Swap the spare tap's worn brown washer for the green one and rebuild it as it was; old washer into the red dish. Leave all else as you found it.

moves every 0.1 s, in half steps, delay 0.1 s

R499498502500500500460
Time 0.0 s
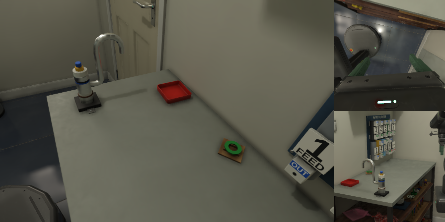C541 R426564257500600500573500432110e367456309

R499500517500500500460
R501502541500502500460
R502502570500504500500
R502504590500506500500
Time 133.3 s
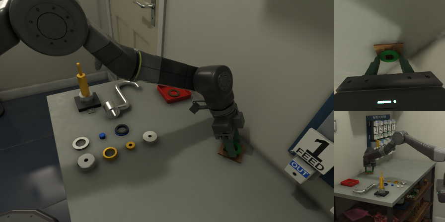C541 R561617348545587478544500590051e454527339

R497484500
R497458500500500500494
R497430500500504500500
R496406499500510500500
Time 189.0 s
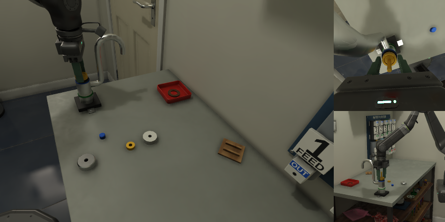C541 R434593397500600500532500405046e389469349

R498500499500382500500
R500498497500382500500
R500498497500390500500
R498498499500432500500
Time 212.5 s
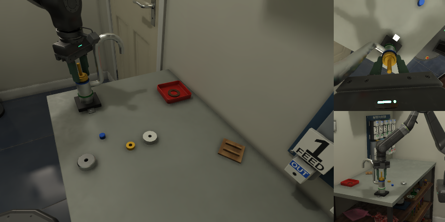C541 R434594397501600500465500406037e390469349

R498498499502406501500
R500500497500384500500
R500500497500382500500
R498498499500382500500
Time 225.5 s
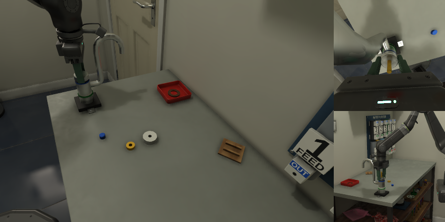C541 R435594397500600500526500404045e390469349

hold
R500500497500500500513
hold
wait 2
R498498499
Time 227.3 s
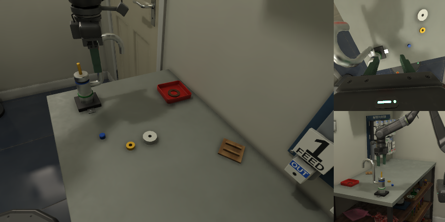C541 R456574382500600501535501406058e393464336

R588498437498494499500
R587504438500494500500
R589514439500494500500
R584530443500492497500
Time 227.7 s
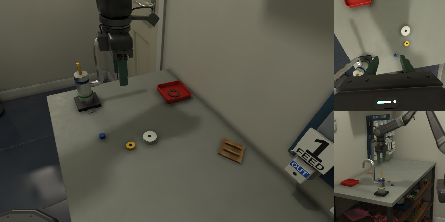C541 R476575369499600501539501408058e404467333

R576548447500492497500
R563566457498492499500
R547586468500490500500
R529596479501490498500
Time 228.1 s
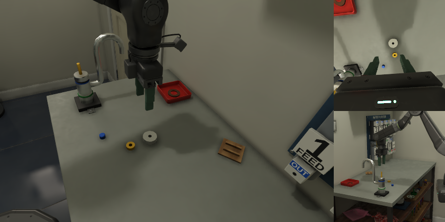C541 R492588358500600500545500411058e418475332

R514600488500492497500
R505588494498494499500
R501568498
R497540500501498498500
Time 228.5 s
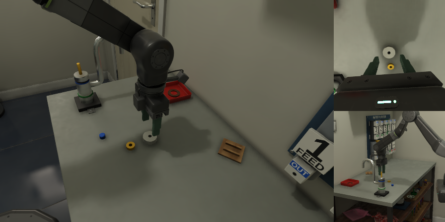C541 R495608356500600500550500413058e429486336

R497516500
hold
R497498500
hold
R497510500
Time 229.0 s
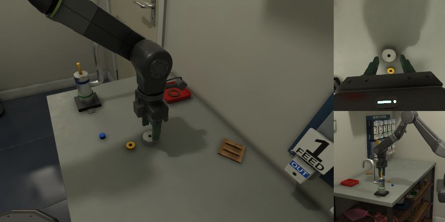C541 R495612356500600500550500414058e431488337

R497530500
R497540500
R497534500
R497522500
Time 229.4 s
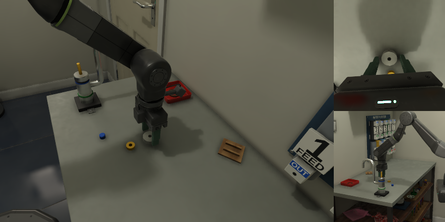C541 R495619356500600500550500414058e433491339

hold
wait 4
R497498500
hold
hold
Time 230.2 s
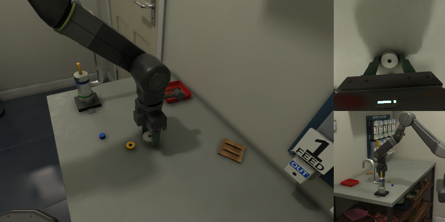C541 R495621356500600500550500414058e435493339

R497498500
hold
R497498500500500500482
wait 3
R498494499
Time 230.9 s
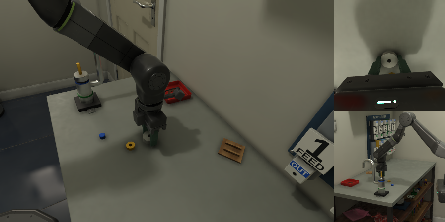C541 R495621356500600500550500414043e434493339

R498472499
R498446499500500500496
R498418499
R497400500
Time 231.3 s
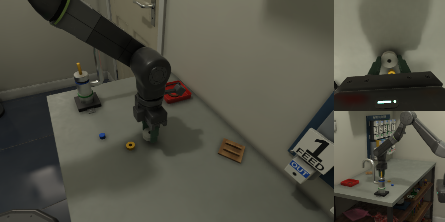C541 R495615356500600500550500414043e432490338

R493392502
R488392506
R478396513
R465404523
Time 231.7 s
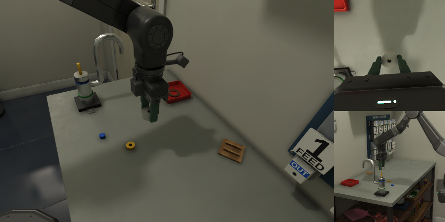C541 R494592357500600500550500414043e423478333

R446418534
R431434545
R420454552
R414472557
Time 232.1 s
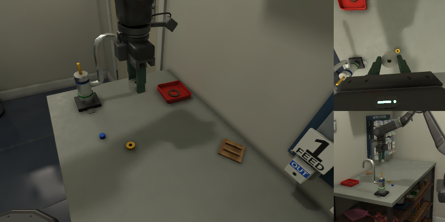C541 R483574364500600500550500414043e410469331

R410488559
R408496558
R408498558
R410498559
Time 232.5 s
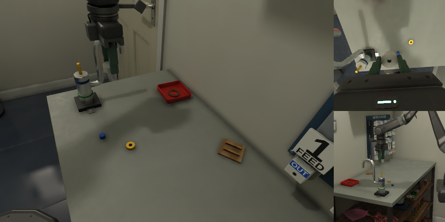C541 R464571377500600500550500414043e397464333

R410498559
R412500556
R421508551
R433518542
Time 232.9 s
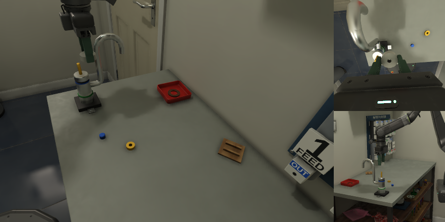C541 R444571390501600500550500414043e388462336

R457532527
R479536511
R493524502
R498508499
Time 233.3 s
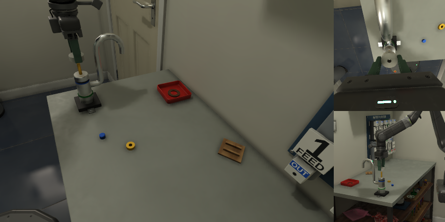C541 R434577397500600500550500414043e385463341

hold
hold
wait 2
R502498497
hold
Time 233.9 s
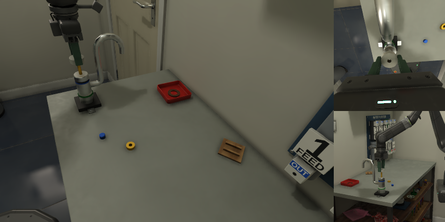C541 R434578397500600500550500414043e385464341

R500498497
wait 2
R500504497
R500508497500502500500
R497510498
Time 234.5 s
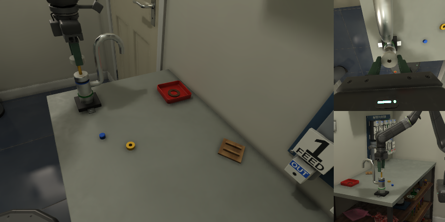C541 R435579397500600500550500414043e385464342

R497510498
R500508497
hold
hold
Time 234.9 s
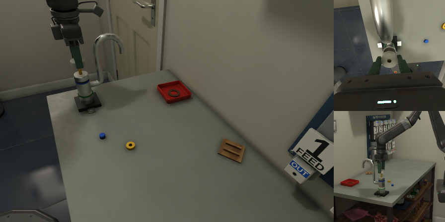C541 R434581397500600500550500413043e386464343

hold
R498508499
R498518499
R498528499
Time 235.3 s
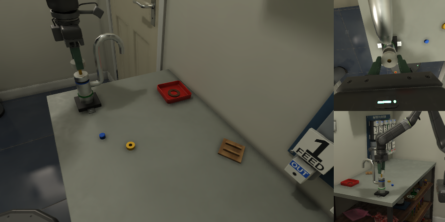C541 R434582397500600500550500413043e386465343

R500530497
R501526498
R500518497
R498510499
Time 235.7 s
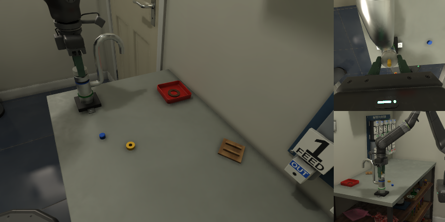C541 R434589397500600500550500413043e388467346

hold
hold
R498498499
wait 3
R500498497500500500513
hold
hold
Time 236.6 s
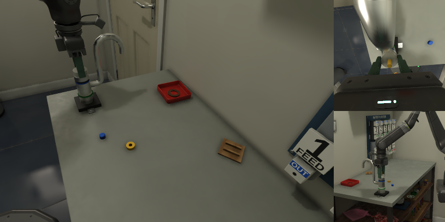C541 R434589397500600500550500413043e388467347

hold
R498490499
R498466499
R504444495
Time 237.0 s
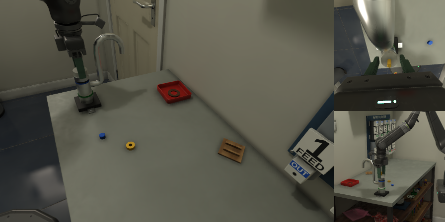C541 R434588397500600500550500413056e388467346

R512434484
R527442468
R550466445
R567488428
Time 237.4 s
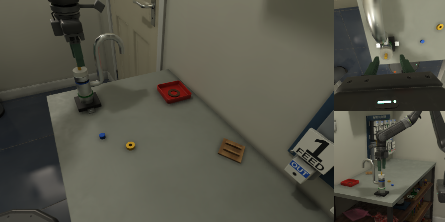C541 R437576393500600500550500413056e386462339

R573498420
R574498418
R575498418
R575502418
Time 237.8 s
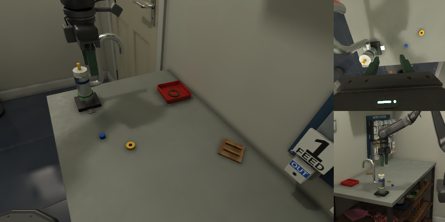C541 R453574377500600500550501413056e392462332

R573510420
R572522422
R566542427
R556562437
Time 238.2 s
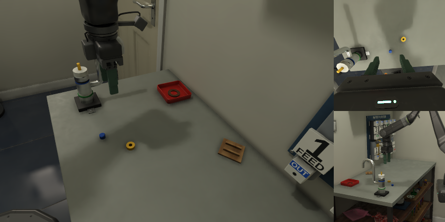C541 R470577360500600501550501413056e402464328

R543582453
R530594467
R515602481
R506594489
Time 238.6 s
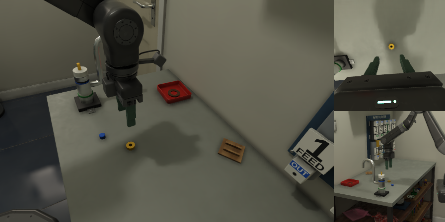C541 R480594349500600500550501413056e416472329

R500574497
R497548500
R497520500
hold
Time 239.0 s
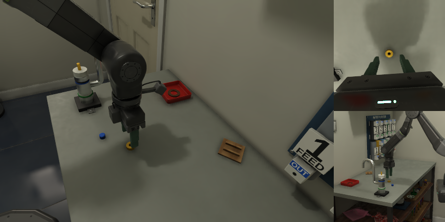C541 R481611348500600500550500413056e425480333

hold
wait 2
R497498500
R496498502
hold
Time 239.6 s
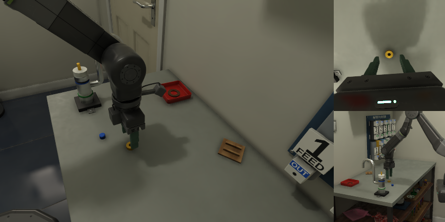C541 R481612348500600500550500413056e425480334

hold
hold
R498520499500500500481
R498540499
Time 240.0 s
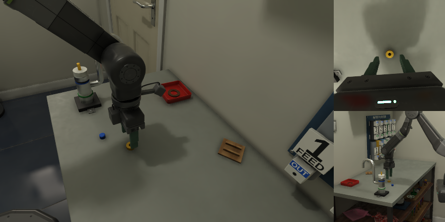C541 R481612348500600500550500413056e425480334

R498542499
R498530499
R498516499
hold
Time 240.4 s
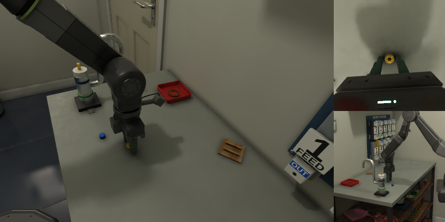C541 R481621348500600500550500413037e429485336

hold
hold
hold
R498498499500500500484
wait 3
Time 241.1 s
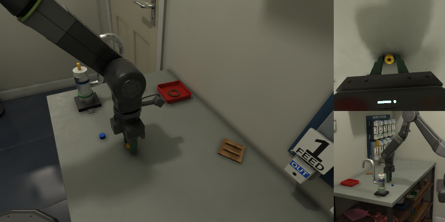C541 R481621348500600500550500413025e429486336

R497484500
R497460500500498500496
R497432500500486500500
R498408499500462500500
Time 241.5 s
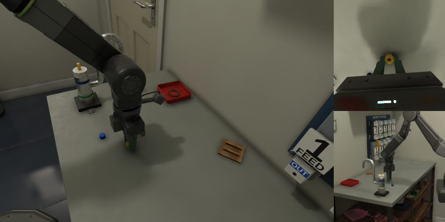C541 R481617348500600500550500413025e427483335

R497394500500440500500
R495392504500428500500
R488394513500422500500
R475398523500418500500
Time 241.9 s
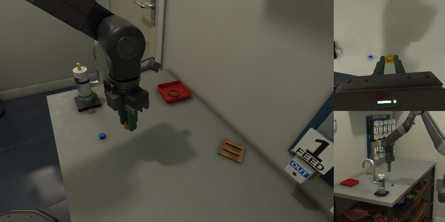C541 R481595348500600500580500440025e417472329

R462410537498414499500
R454428548500410500500
R445448556500408500500
R436464564500408500500
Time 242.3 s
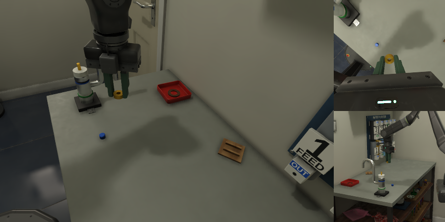C541 R473576356500600500600500501025e403464326

R428478571500412500500
R426490574500420500500
R425498576500426500500
R424498578502428501500
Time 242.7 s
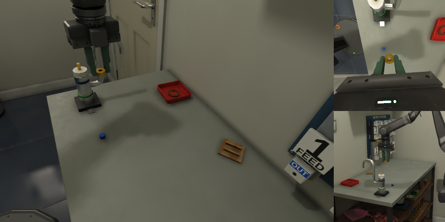C541 R459571371501600499578500562025e393461329

R425498576502428501500
R425498576502430501500
R434506568500430500500
R448516551500430500500
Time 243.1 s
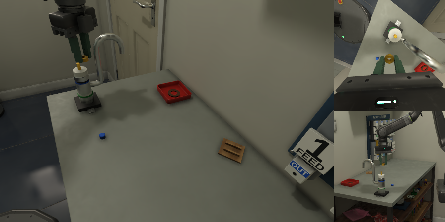C541 R442571388500600500534500594025e386461335

R467528533502436501500
R484534515502448501500
R495528504500464500500
R498512499500484500500
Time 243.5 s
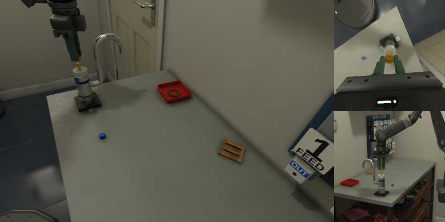C541 R434576397500600500487500599025e385463340

hold
R500498497
hold
hold
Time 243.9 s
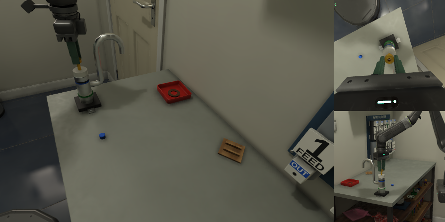C541 R434578397500600500480500598025e385463341

hold
R500498497
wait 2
R500498497
hold
R500500497500500500490
R500504497
R500508497
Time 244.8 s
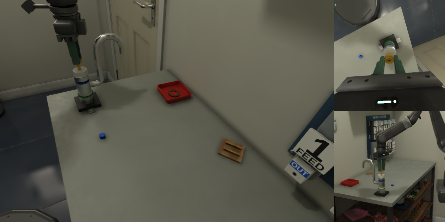C541 R434578396500600500480500598025e385463341

R498510499
R498510499
hold
hold
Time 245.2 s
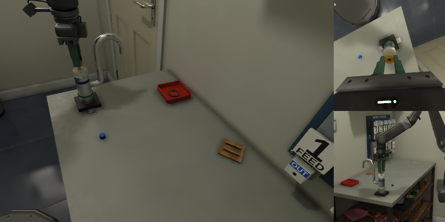C541 R434581397500600500480500598025e386464343

hold
R500506497
R500512497
R500514497
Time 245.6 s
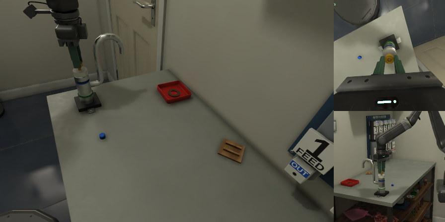C541 R434582397500600500480500598025e386464343

R500512497
hold
R498500496
hold
hold
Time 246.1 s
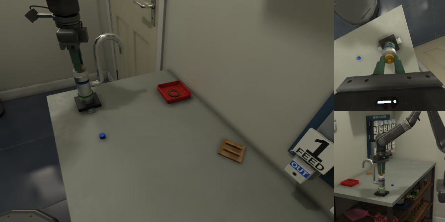C541 R434584397500600500480500598025e387465344

R498502496500548500500
R498502496500596500500
R500502497500612500500
R500502497499614502500
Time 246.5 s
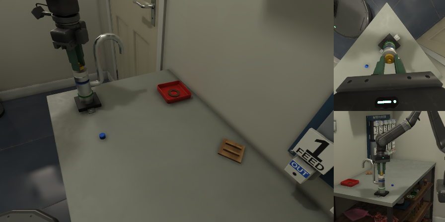C541 R434584397500600500525500597025e387465344

R500502497500616500500
R500502497500616500500
R500502497500616500500
R500502497500616500500
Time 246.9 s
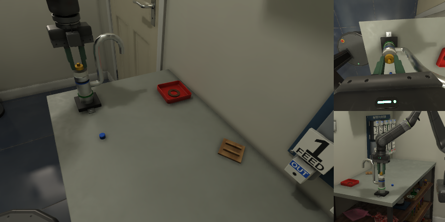C541 R434584397500600500590500544024e387465344

R500502497500616500500
R500502497500616500500
R500502497500616500500
R500502497500616500500
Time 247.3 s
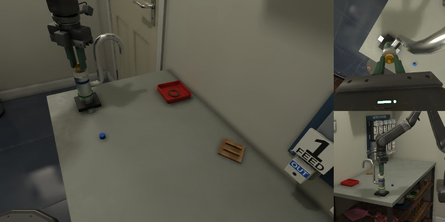C541 R434584397500600500592500460024e387465344

R500502497500616500500
R500502497500616500500
R500502497500616500500
R500502497500616500500
